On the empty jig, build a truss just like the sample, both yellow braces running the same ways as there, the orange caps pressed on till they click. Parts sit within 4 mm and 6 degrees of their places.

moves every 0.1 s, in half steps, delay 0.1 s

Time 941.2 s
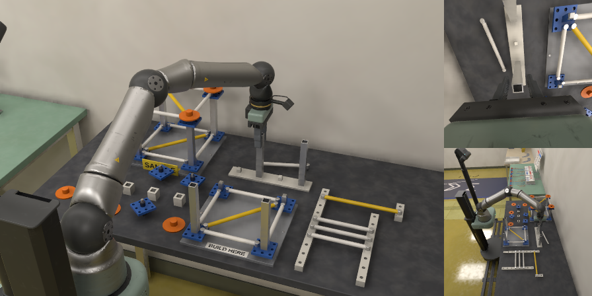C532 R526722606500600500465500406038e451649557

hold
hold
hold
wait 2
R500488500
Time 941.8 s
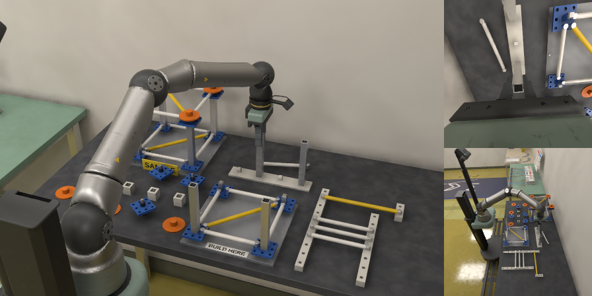C532 R526722606500600500464500407020e451649557

R500472500
R497448497
R489430490
R468428472e463454481
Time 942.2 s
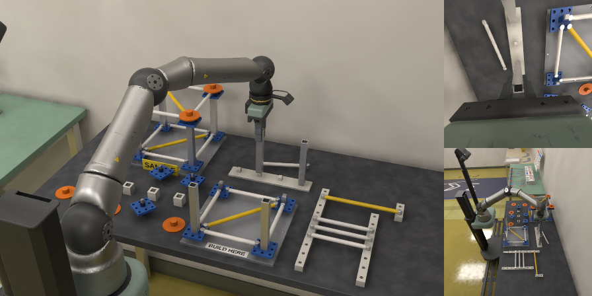C532 R526716606500600500464500407020e451647555

R448436457
R433452447
R426468436
R421480434
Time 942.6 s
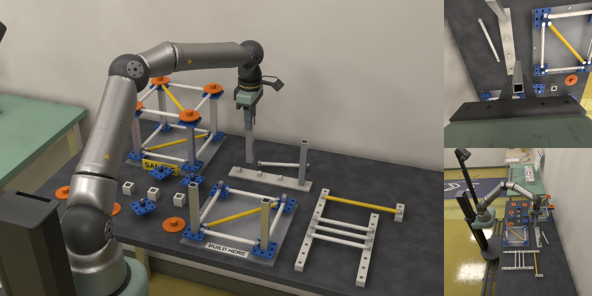C532 R516702597501600501464501407020e439634549

R422490436
R434506444
R448518455
R472524475e476490486
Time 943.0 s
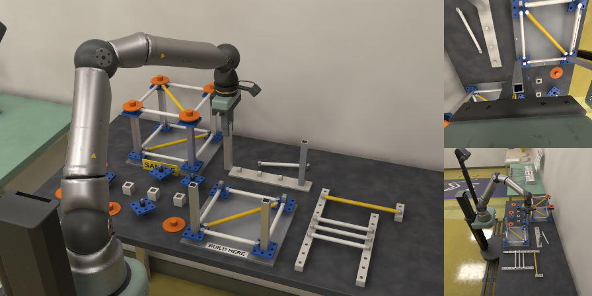C532 R499700583501600501464501407020e425620536

R490524491
R497516499
hold
hold
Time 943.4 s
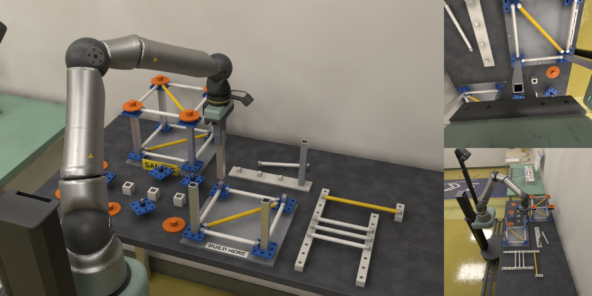C532 R495705580500600500464500407020e422619534

hold
hold
R500510500
R501520502
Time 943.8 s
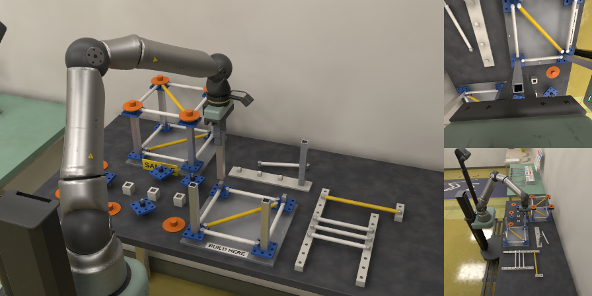C532 R495705580500600500464500407020e422619534

R500522500
R501520497
R502522499500498500500
R501526502
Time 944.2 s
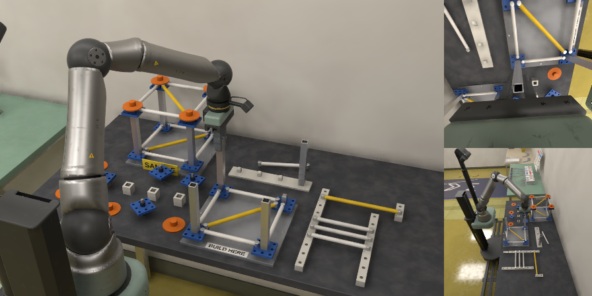C532 R495710580500600500464500407020e422620536

R500528500
R500524500
R500518500
R502512499
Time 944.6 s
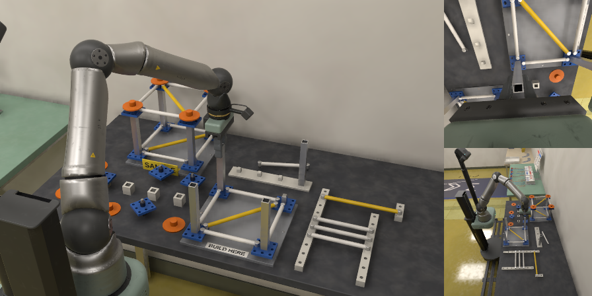C532 R495716580500600500465500406020e423622538

R502506499
hold
R500502500
hold
R500500500
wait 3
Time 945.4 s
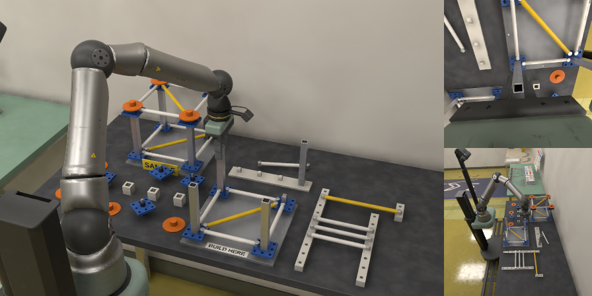C532 R495717580500600500465500406020e423622538

R500500500500500500518
hold
hold
hold
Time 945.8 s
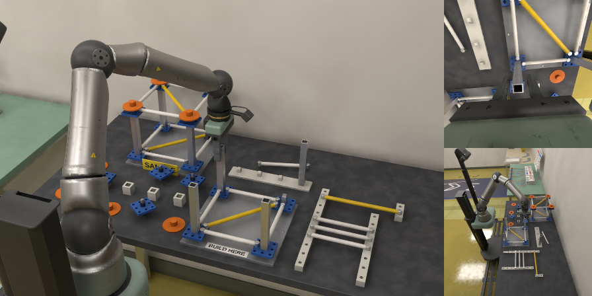C532 R495717580500600500465500406038e423622538

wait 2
R500488500
R500474500
R502456499
R507444501
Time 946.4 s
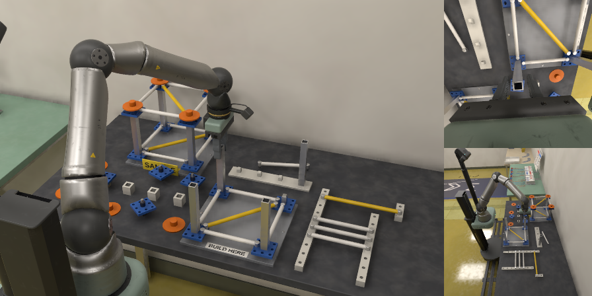C532 R495714580500600500465500406038e423621537

R527450508499500498500
R555462515498500496500
R581476521498500495500
R598484525497500493500
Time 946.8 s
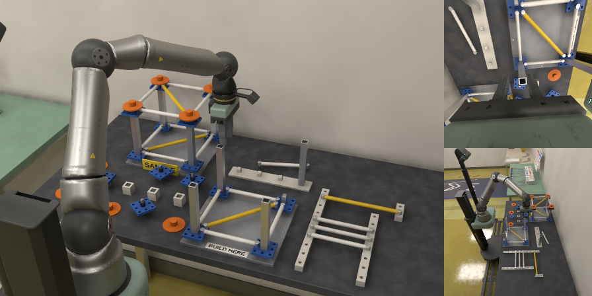C532 R502703582502600499465500406038e426621537

R605490526496500491500
R605494526496498491500
R604496524498498490500
R605500526498500490500
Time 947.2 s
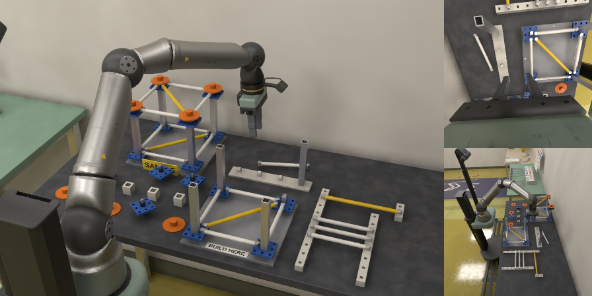C532 R524700587508600496465499406038e441632546

R605502526498500490500
R603508525499500492500
R587518519499500494500
R567528514500498496500
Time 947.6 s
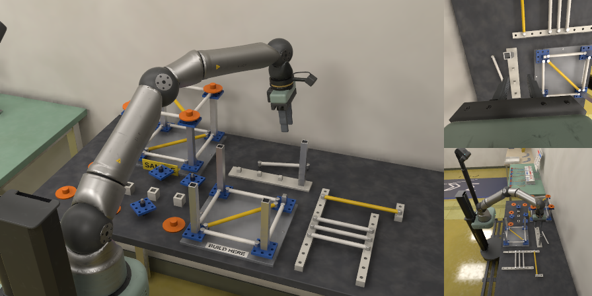C532 R547700593514599494465499406038e462647550

R538528507
R514526502501500497500
R503516501
hold
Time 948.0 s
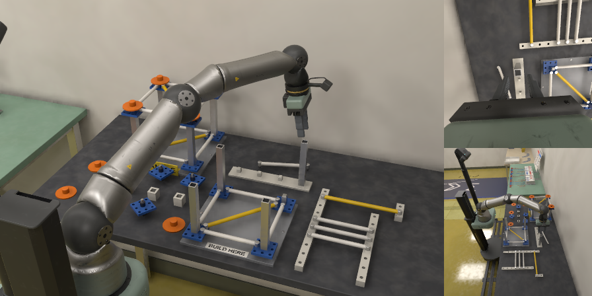C532 R557707594516598494466500406038e472656549

hold
hold
R500510500
R502524499
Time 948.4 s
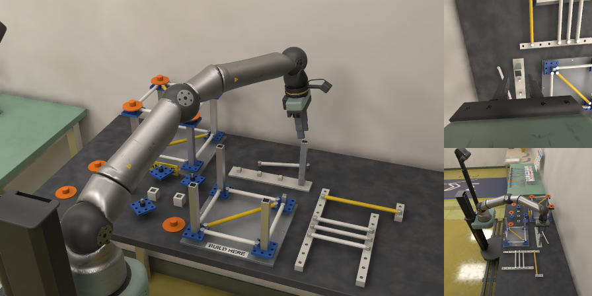C532 R557707594517598494466500406038e471656550

R504534498e496512511
R505540498e495516513
R505540498500502500500
R504536498
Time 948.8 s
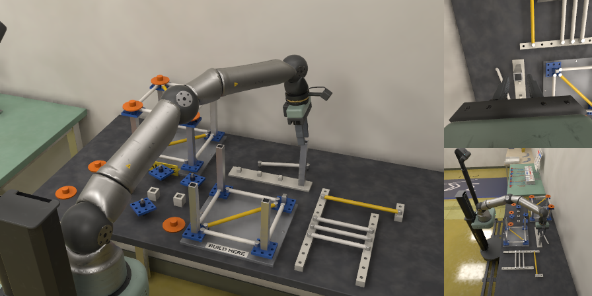C532 R558714594516598494466500406038e470658552

R504528498
R502518499
R502510499
R502506499
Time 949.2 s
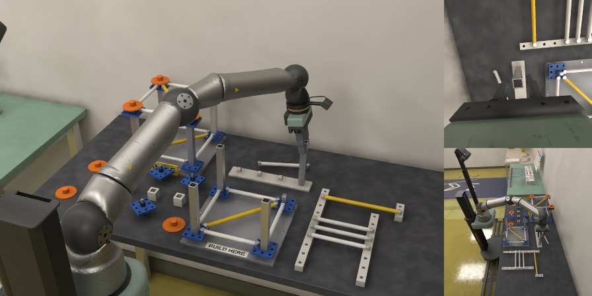C532 R559721594516598494465500406038e470660553

hold
hold
R500500500500500500462
hold
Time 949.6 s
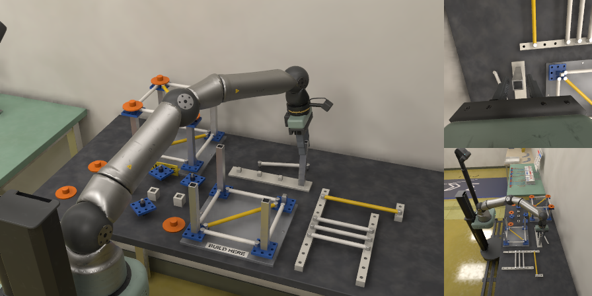C532 R559721594516598494465500406038e471661553

hold
hold
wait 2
R500490500
R500476500
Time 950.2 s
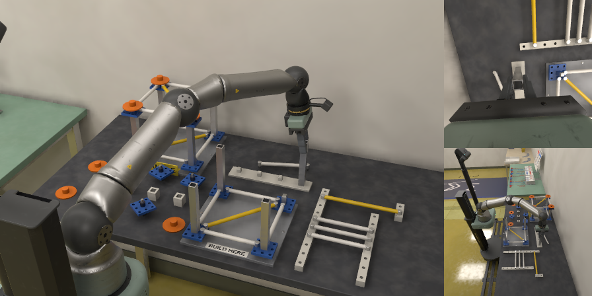C532 R559721594516598494465500406020e471661553

R498452496
R494434492
R483428472
R475432452
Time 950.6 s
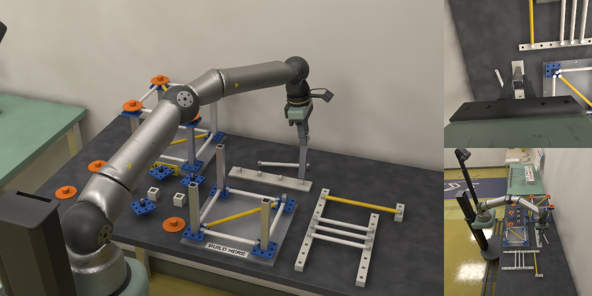C532 R558712593517598494465500406020e471657551

R464446433
R459464422
R455478417e433432477
R455488417e439440475
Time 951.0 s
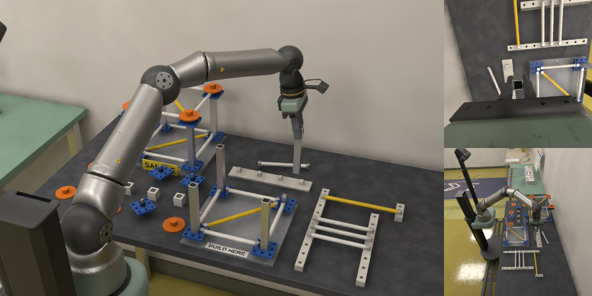C532 R551700579517598494465500406020e458640546

R463504431e455454476
R473518449e469470483
R485524472
R494522492
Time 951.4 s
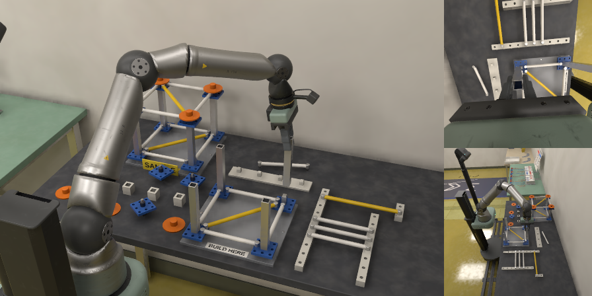C532 R543701564517598494465500406020e447630541

R500514500
hold
hold
R502510499
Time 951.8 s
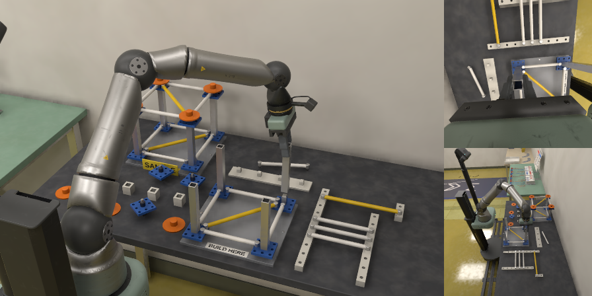C532 R542704562516598494465500406020e447630542

R504520498501502502500
R502522499
R500520500
R499524503
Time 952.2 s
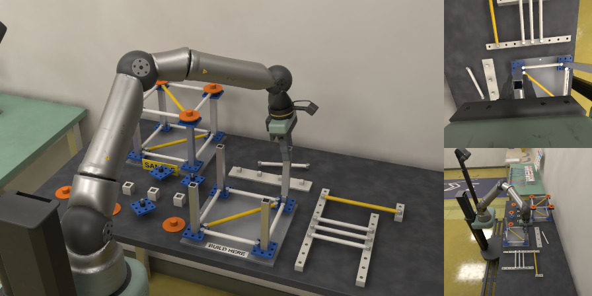C532 R543707562515599494464500407020e448631542

R501528502
R500528500
R500522500501500497500
R500516500
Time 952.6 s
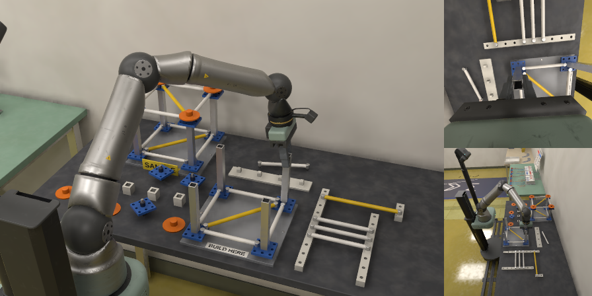C532 R543713562515599494464500407020e449632544

R500512500
R502508499
hold
hold
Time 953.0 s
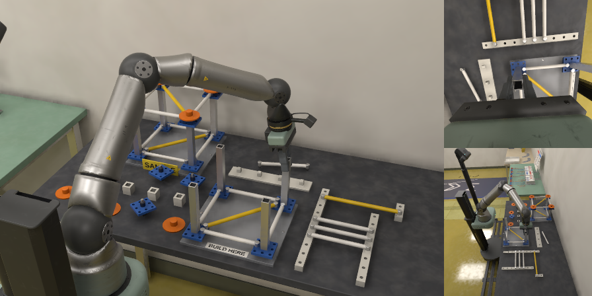C532 R542716562516599494464500407020e449633544

R500502500500500500518
hold
hold
hold
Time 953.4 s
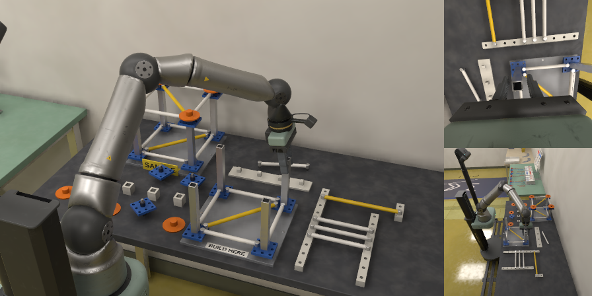C532 R542716562516599494464500407038e449633544

hold
hold
hold
R501498502
R498488501
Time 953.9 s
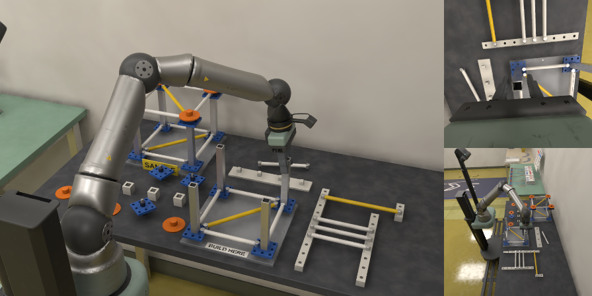C532 R542716562516599494464500407038e449633544

R496474502
R493454503500498500500
R485440505500496500493
R463444514498490501500
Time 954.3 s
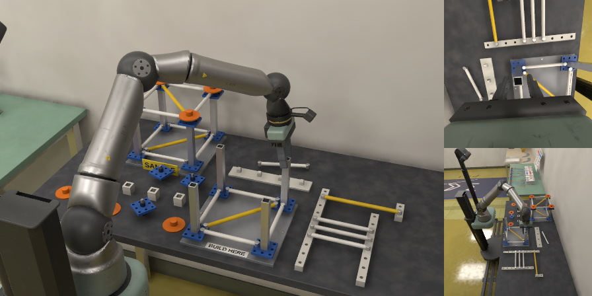C532 R542710563516599494465500406038e448631542

R439458525497482503500e453474488
R419478535496472506500
R408494538496466506500
R404500540496462506500
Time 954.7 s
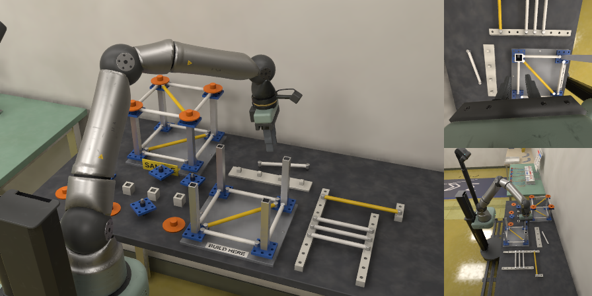C532 R529701568515599495478498402031e438624539

R404500540497460508500
R404500540497456508500
R404500540497454508500
R404498540497454508500e466484478
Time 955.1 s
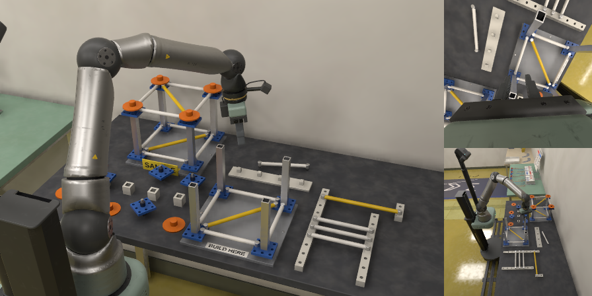C532 R508701577511599497510496401031e427618532

R404500540498454510500
R404504540500452509500
R408510538499454507500
R423538534499456507500
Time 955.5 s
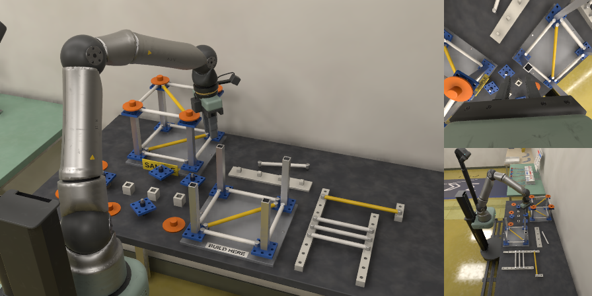C532 R486701586506600498545496411031e421614527

R443568525501460506500
R471588513502464505500
R487594506502466505500
R496592502502472504500e511526541
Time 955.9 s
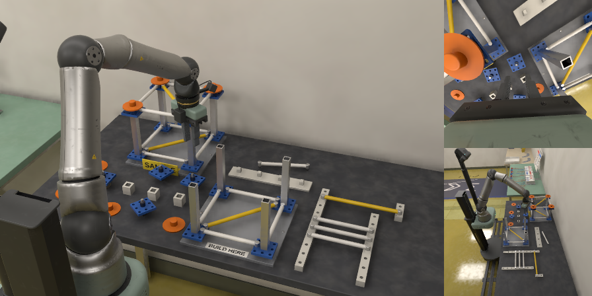C532 R473714592502600500571498430031e420616529

R500580500501480502500
R500556500501490502500
R502534499
R499516498
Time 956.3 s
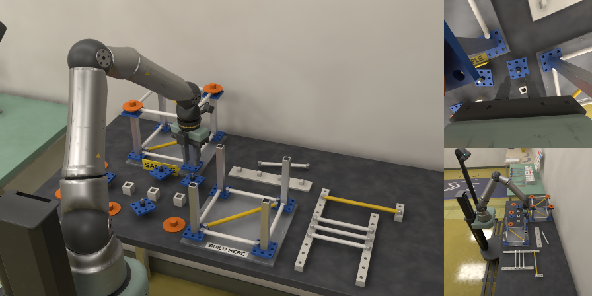C532 R473732592500600500581500442031e423621537

hold
hold
hold
hold
R500508500
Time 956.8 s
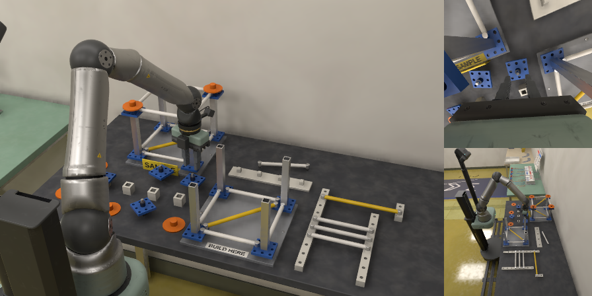C532 R473734592499600500581501442031e423622538

R500520500499500498500
R500530500
R501534502
R500532500
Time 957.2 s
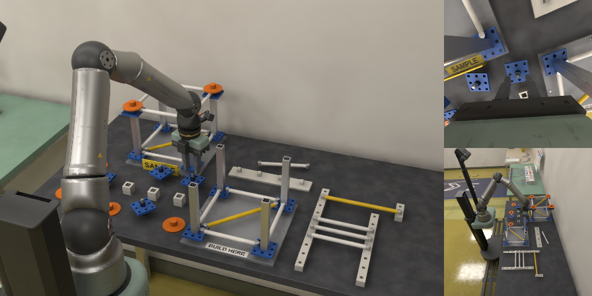C532 R473739592500600500581500442031e423623540

R498530501
R500524500
R502516499
R500510500
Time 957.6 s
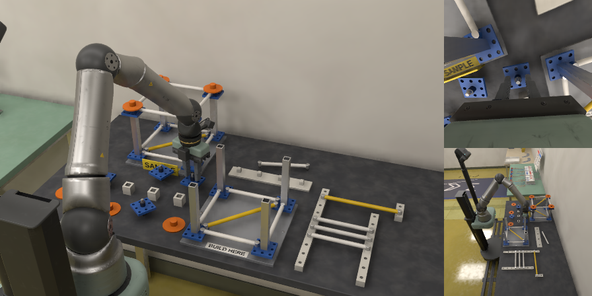C532 R473745592500600500581500442031e424626543

hold
R500502500
R500500500500500500469
hold
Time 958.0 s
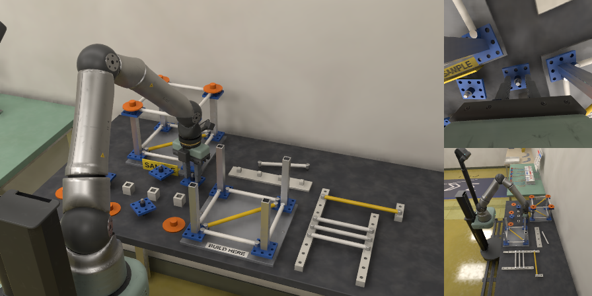C532 R473746592500600500581500442026e425627544

hold
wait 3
R499488498
R499472498
R502444499500498500500
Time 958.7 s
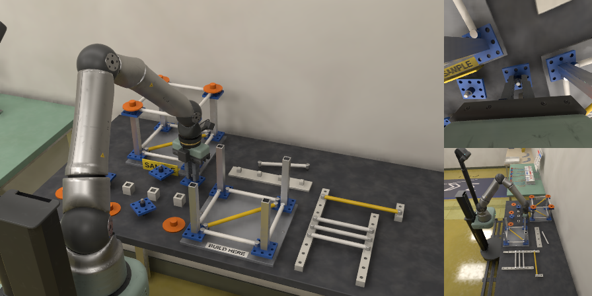C532 R473745592500600500581500442015e425626543

R504420498
R505406491500498500500
R509400485
R516398478500498500500e494466446
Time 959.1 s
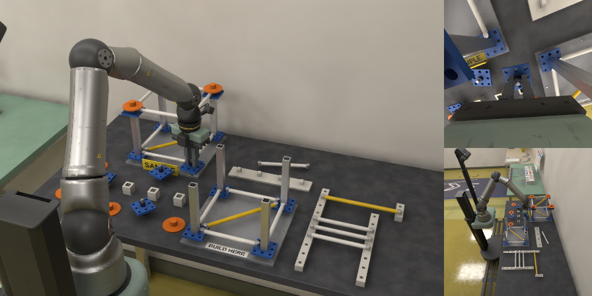C532 R473728591500600500582500443015e423619535

R521402469498496501500
R528408459498496501500
R538416446500496500500
R544430437500494500500
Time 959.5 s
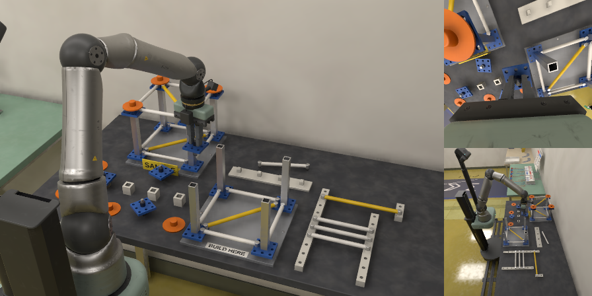C532 R478706584500600500583500445015e423612522

R550440430
R554454424500496500500
R557466416499496498500
R559478415497496499500
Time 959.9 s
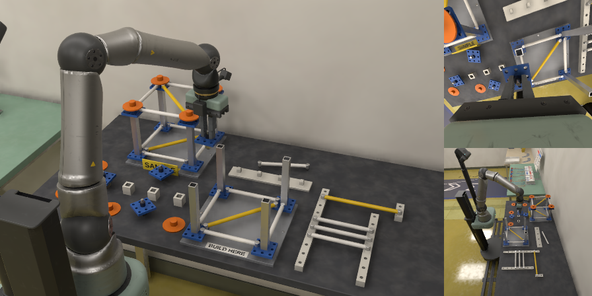C532 R489693568500600501585500448015e426607508

R559488415498494501500
R561494414
R562496412500496500500
R560498413499496498500
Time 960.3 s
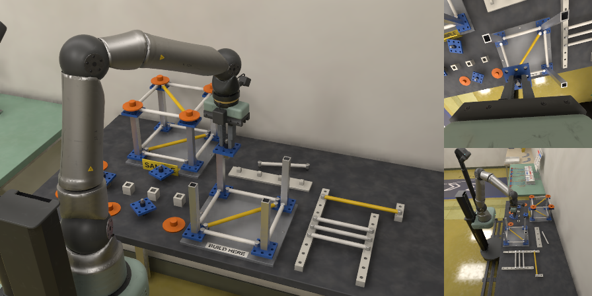C532 R502690549500600500587500451015e430605501

R560498413499496498500
R560500413
R559506415500498500500e522506516
R553514426
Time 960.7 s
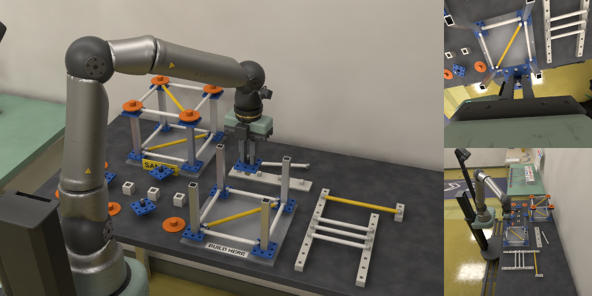C532 R515689529500600500588500453015e434605499

R542518442499498498500
R524522465
R507522486
R500514500
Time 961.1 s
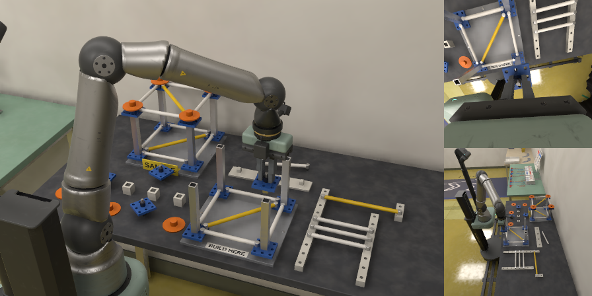C532 R525693516501600500589499455015e439607503

hold
R500500500
hold
R500500500
R498504501
R497510499
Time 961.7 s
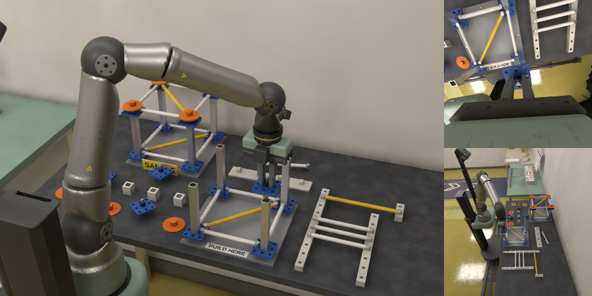C532 R525695516501600500589499455015e439607504

R499516498
R500518500
R500520500
R500524500
